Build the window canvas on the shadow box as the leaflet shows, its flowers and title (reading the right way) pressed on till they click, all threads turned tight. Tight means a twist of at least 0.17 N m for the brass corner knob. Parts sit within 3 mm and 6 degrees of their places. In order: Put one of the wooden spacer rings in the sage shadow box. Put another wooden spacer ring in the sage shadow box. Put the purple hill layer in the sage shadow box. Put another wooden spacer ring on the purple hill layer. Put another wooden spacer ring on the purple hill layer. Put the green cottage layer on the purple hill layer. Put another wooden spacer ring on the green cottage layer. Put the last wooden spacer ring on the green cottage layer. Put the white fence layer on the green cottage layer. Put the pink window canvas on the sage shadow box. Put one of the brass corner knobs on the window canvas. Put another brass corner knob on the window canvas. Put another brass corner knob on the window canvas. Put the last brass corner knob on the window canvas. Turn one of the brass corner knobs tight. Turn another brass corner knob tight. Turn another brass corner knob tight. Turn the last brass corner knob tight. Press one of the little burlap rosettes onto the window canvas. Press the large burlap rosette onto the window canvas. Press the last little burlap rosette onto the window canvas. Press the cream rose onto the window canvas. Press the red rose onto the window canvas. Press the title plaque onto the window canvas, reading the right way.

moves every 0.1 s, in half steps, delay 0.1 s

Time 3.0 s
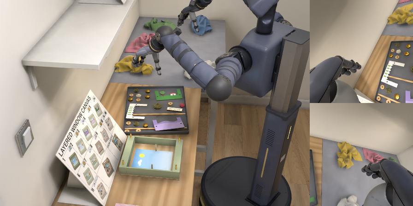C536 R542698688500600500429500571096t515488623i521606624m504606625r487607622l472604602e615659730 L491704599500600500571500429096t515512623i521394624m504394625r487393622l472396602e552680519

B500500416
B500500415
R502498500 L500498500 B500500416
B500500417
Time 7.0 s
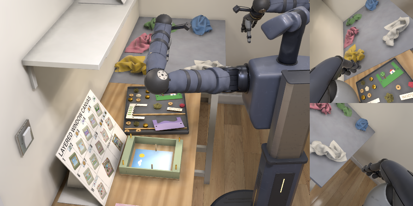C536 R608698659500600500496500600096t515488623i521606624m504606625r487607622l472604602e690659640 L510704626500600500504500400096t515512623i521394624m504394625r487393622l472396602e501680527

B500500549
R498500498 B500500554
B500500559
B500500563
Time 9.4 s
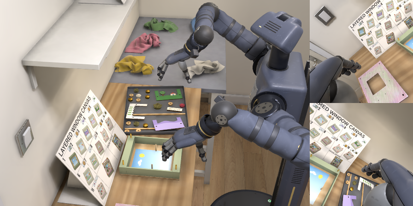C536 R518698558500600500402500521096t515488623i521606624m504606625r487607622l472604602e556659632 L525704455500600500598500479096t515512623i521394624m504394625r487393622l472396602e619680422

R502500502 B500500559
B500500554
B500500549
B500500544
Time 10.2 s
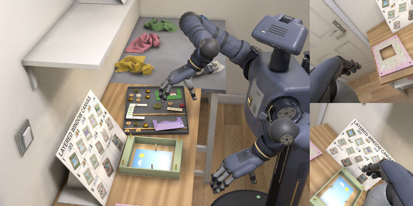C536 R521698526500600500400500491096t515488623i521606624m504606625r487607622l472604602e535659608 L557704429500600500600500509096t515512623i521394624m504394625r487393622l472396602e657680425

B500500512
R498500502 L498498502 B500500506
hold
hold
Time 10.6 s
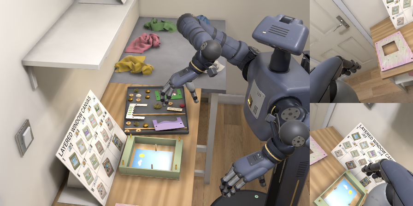C536 R522698521500600500401500487096t515488623i521606624m504606625r487607622l472604602e533659604 L562704426500600500599500513096t515512623i521394624m504394625r487393622l472396602e661680426

hold
hold
hold
Ri499500500m500490500r500497501
Ri497500500m500466493r500476499l501488505
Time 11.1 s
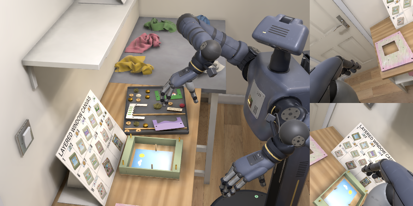C536 R521698521500600500401500487096t515488623i521606624m504606625r487607622l472604602e533659604 L561704426500600500599500513096t515512623i521394624m504394625r487393622l472396602e661680426

Ri495500500m501445471r501442481l505457504
Ri495500500m502452457r502441455l507438480
Rm502474462r503463450l505451456
Rm501493480l503479459
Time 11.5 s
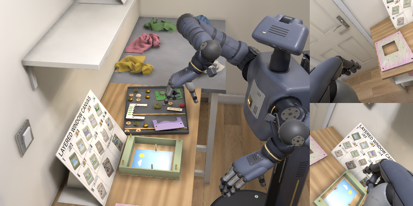C536 R521698522500600500401500487073t515488623i516605624m505547590r489543590l477547595e533659604 L561704426500600500599500513096t515512623i521394624m504394625r487393622l472396602e661680426

Rm500498493r501499489l501498478
Rm500499495l500501492
Rr500500498
Rr500501496l500500497
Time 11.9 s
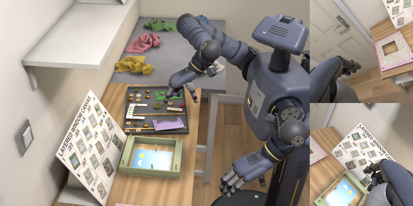C536 R521698522500600500401500487072t515488623i515605624m506543576r490540570l479539561e533659604 L561704426500600500599500513096t515512623i521394624m504394625r487393622l472396602e661680426

hold
Rr500500498
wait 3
R502502500498500498500
R506504498498500494500e502498502
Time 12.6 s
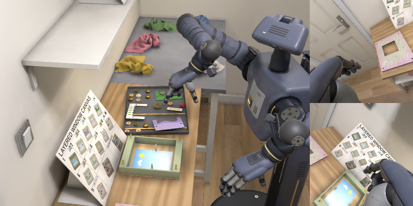C536 R521698522500600500401500487072t515488623i515605624m506543575r490540566l479539559e533659604 L561704426500600500599500513096t515512623i521394624m504394625r487393622l472396602e661680426

R512508497497498492500e502496504
R518512495495498488500e504494506
R523514494491498483500e503496508
R527514492490500479500e503496510
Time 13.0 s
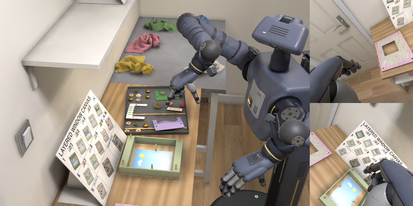C536 R524699521506600498401506486072t515488623i515605624m506543575r490540566l479539559e533658605 L561704426500600500599500513096t515512623i521394624m504394625r487393622l472396602e661680426

R533514490488500475500e503494512
R539514489486500471500e505492514
R543514489484502467500e507492517
R547510487483506463500e507494517
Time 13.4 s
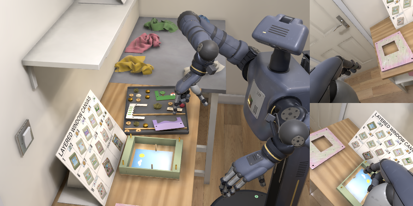C536 R531702518524597489404522485072t515488623i515605624m506543575r490540566l479539559e534657608 L561704426500600500599500513096t515512623i521394624m504394625r487393622l472396602e661680426

R553504484481508458500e507492519
R555498482477510456500e506492521
R556490480475514452500e508492525
R552480478474520448500e510492525
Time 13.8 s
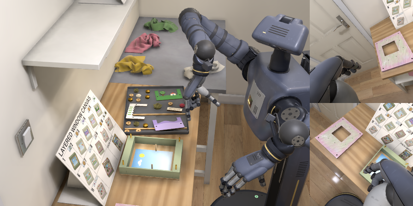C536 R543703514549583474413547485072t515488623i515605624m506543575r490540566l479539559e536655612 L561704426500600500599500513096t515512623i521394624m504394625r487393622l472396602e661680426

R548468475472524444500e510490527
R542458473470528442500e510490527
R530448470470534440500e512492529
R514438469469540436500e512494529
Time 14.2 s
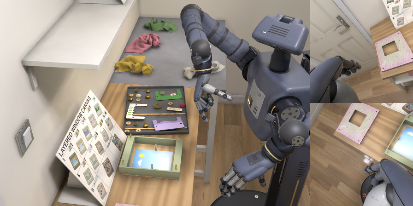C536 R555696507570551449435575486072t515488623i515605624m506543575r490540566l479539559e538653617 L561704426500600500599500513096t515512623i521394624m504394625r487393622l472396602e661680426

R496428470469546434500e514492531
R476424474469550434500e514492531
R455424481469554432500e516494533
R433426487469560430500e516494533
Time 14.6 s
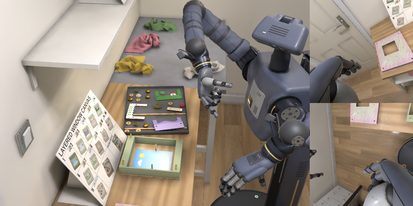C536 R554680500561503420471594482072t515488623i515605624m506543575r490540566l479539559e541651623 L561704426500600500599500513096t515512623i521394624m504394625r487393622l472396602e661680426

R410434497471564430500e518494533
R391444512471568430500e518496533
R378460529473572428500e518498533
R368478548475574428500e520496534
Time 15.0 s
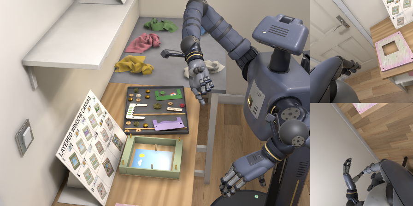C536 R534664499509464407508593465072t515488623i515605624m506543575r490540566l479539559e545650630 L561704426500600500599500513096t515512623i521394624m504394625r487393622l472396602e661680426

R365498568477576428500
R369520587481578426500
R378538603481580426500
R393556618483580429500e520500532
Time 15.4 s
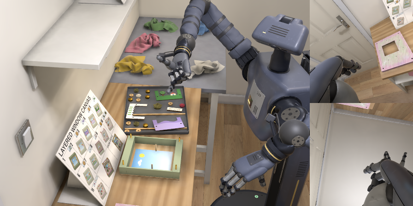C536 R503663513440464428527575440072t515488623i515605624m506543575r490540566l479539559e549649637 L561704426500600500599500513096t515512623i521394624m504394625r487393622l472396602e661680426

R410572634487582429500e517506535
R429580649487582429500e521508538
R450586665487582429500e523512544
R473586676487584429500e524518550
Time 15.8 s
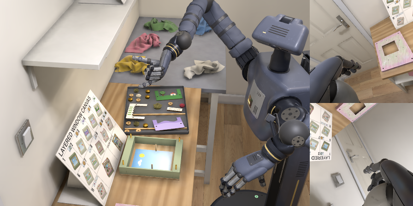C536 R482679544402501480518554418072t515488623i515605624m506543575r490540566l479539559e553650644 L561704426500600500599500513096t515512623i521394624m504394625r487393622l472396602e661680426

R495580682487584431500e526530558
R513570681485578435500e529542566
R525558672482570441500e533552571
R532548657482562449500e533558567
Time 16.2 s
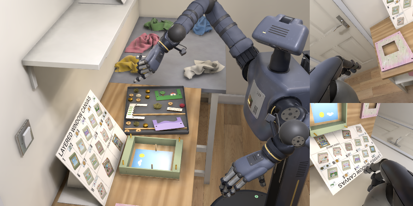C536 R480698584419549533490543410072t515488623i515605624m506543575r490540566l479539559e559657657 L561704426500600500599500513096t515512623i521394624m504394625r487393622l472396602e661680426

R536542639483554455500e534560559
R539538621485546459500e532560553
R542534607485540461500e531558544
R545532594485534465500
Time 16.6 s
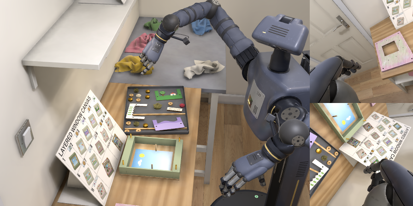C536 R490709615459577549468538413072t515488623i515605624m506543575r490540566l479539559e567670671 L561704426500600500599500513096t515512623i521394624m504394625r487393622l472396602e661680426

R548532582484530467500
R549530572486524469500
R546526562488520471500
R542524551490518475500
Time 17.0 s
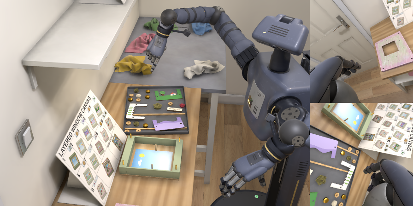C536 R502716632490589545459537417072t515488623i515605624m506543575r490540566l479539559e575681678 L561704426500600500599500513096t515512623i521394624m504394625r487393622l472396602e661680426

R539520541490516479500
R536516535491512481500
R530514526491508483500
R523510520493506487500
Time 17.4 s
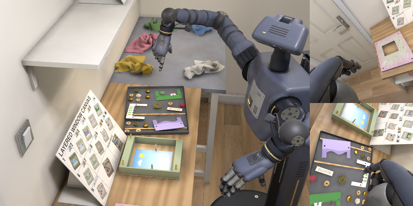C536 R512721641509592537456537418072t515488623i515605624m506543575r490540566l479539559e580689682 L561704426500600500599500513096t515512623i521394624m504394625r487393622l472396602e661680426

R515508513497506492500
R510504507498504494500
R504502502
hold
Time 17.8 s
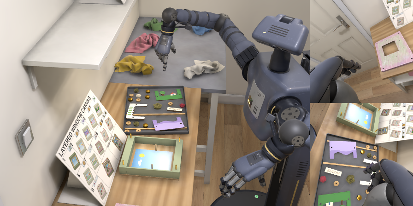C536 R516723644517593533456537419072t515488623i515605624m506543575r490540566l479539559e582692683 L561704426500600500599500513096t515512623i521394624m504394625r487393622l472396602e661680426

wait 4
L498500500
L496502500502502500500
L490504497504506500500e487514487
L482508497506508500500e479520480
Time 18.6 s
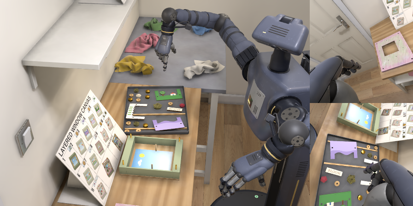C536 R516723644518593533456538419072t515488623i515605624m506543575r490540566l479539559e582692683 L561704426500600500599500512096t515512623i521394624m504394625r487393622l472396602e661680425

L474512498508510501500e472524476
L468516498510514501500e462532471
L462518501510518501500e450540466
L454520505510522501500e440540465
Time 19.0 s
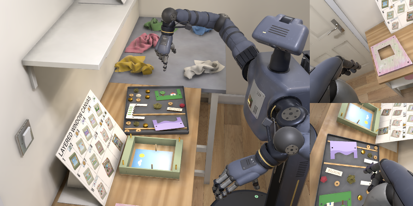C536 R516723644518593533456538419072t515488623i515605624m506543575r490540566l479539559e582692683 L556706426500600506600500504096t515512623i521394624m504394625r487393622l472396602e655685420

L445522510512526499500e428542465
L437524515512528499500e416542466
L430524523510530499500e408542469
L425524533508534499500
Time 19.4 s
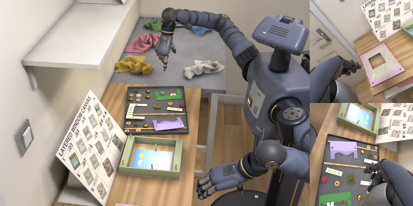C536 R516723644518593533456538419072t515488623i515605624m506543575r490540566l479539559e582692683 L545711429502599515599500486096t515512623i521394624m504394625r487393622l472396602e640694413

L423522542506538496500
L420522552504540496500
Re502500500 L417518560502540496500e382516501
L419514568500540496500e383506509
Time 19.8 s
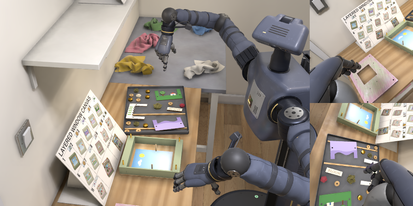C536 R516723644518593533456538419072t515488623i515605624m506543575r490540566l479539559e582692683 L529716437509598518591499460096t515512623i521394624m504394625r487393622l472396602e616702410

L424506575498542498500e382498519
Re502498500 L430506581494542498500e385492530
L436500583492540497500e393482538
L442496584490538497500e396476544
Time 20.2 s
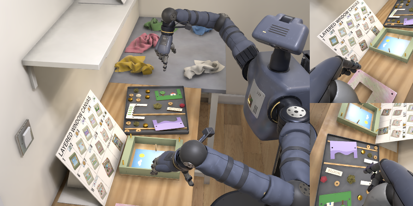C536 R516723644518593533456538419072t515488623i515605624m506543575r490540566l479539559e582691683 L513718453517598513575496433096t515512623i521394624m504394625r487393622l472396602e591701414

L448494580488538499500e406474549
L456492577488536499500e416472552
L465492572488530499500e432472549
L471490566488526499500e440470550
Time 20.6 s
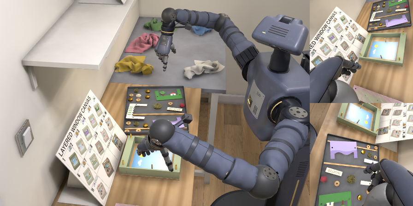C536 R516723644518593533456538419072t515488623i515605624m506543575r490540566l479539559e582692683 L501717470521598500553488416096t515512623i521394624m504394625r487393622l472396602e571696424

L476490556488524501500e450472546
L480490549490522501500e461474541
L487492539492516501500
L492494529492512499500
